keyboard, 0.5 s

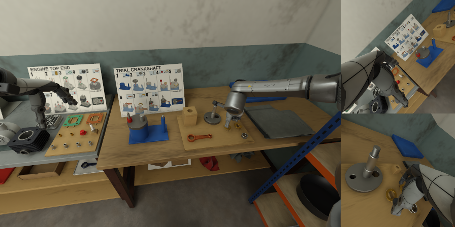R 332 574 570, 0 100 0, 67 0 74, 29, tips 15 19 122, 17 82 123, 7 47 81, -11 43 72. L -360 307 348, 0 100 0, -15 0 -99, 104, tips 9 10 133, 25 -112 135, 6 -113 135, -11 -113 131. Base. Camera 631, 0 66 75, 100 0 0

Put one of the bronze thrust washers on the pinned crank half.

R> a2 f18 s2
